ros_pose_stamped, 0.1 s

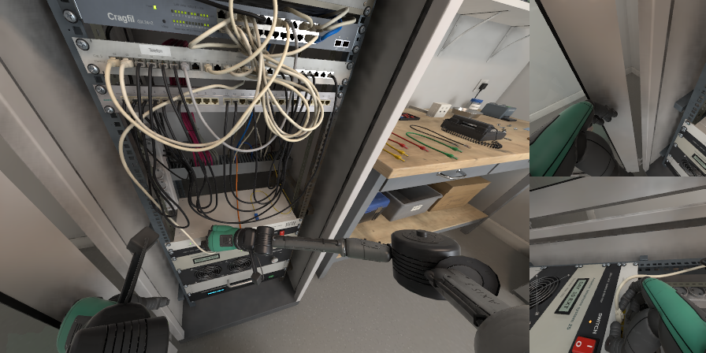R 599 -16 612, 69 10 -71, 0 99 13, 8, tips 18 31 106, 18 64 108, 6 43 74, -10 40 66, -21 39 59. L 394 145 768, 41 -12 -90, -22 -97 3, 96, tips 15 12 123, 21 -106 124, 4 -106 125, -13 -107 122, -28 -104 102. Camera 219 -27 1169, 75 -28 -60, -28 -96 9
right_pose: {position: {x: 0.5992, y: -0.0165, z: 0.6121}, orientation: {x: 0.023, y: 0.925, z: 0.061, w: 0.373}}
right_gripper: {position: 0.0077}
right_thumb: {thumb_x: 0.0182, thumb_y: 0.0307, thumb_z: 0.1060}
right_index: {index_x: 0.0176, index_y: 0.0638, index_z: 0.1075}
right_middle: {middle_x: 0.0060, middle_y: 0.0431, middle_z: 0.0740}
right_ring: {ring_x: -0.0098, ring_y: 0.0404, ring_z: 0.0658}
right_little: {little_x: -0.0212, little_y: 0.0389, little_z: 0.0594}
left_pose: {position: {x: 0.3938, y: 0.1452, z: 0.7681}, orientation: {x: 0.970, y: -0.106, z: 0.216, w: 0.037}}
left_gripper: {position: 0.0960}
left_thumb: {thumb_x: 0.0151, thumb_y: 0.0120, thumb_z: 0.1231}
left_index: {index_x: 0.0211, index_y: -0.1056, index_z: 0.1242}
left_middle: {middle_x: 0.0039, middle_y: -0.1062, middle_z: 0.1253}
left_ring: {ring_x: -0.0126, ring_y: -0.1069, ring_z: 0.1215}
left_little: {little_x: -0.0281, little_y: -0.1044, little_z: 0.1022}

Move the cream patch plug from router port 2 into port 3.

right_pose: {position: {x: 0.5994, y: -0.0164, z: 0.6125}, orientation: {x: 0.022, y: 0.925, z: 0.061, w: 0.373}}
right_gripper: {position: 0.0059}
right_thumb: {thumb_x: 0.0170, thumb_y: 0.0327, thumb_z: 0.1064}
right_index: {index_x: 0.0177, index_y: 0.0618, index_z: 0.1075}
right_middle: {middle_x: 0.0061, middle_y: 0.0437, middle_z: 0.0737}
right_ring: {ring_x: -0.0099, ring_y: 0.0405, ring_z: 0.0656}
right_little: {little_x: -0.0208, little_y: 0.0389, little_z: 0.0594}
left_pose: {position: {x: 0.3940, y: 0.1453, z: 0.7681}, orientation: {x: 0.970, y: -0.106, z: 0.216, w: 0.037}}
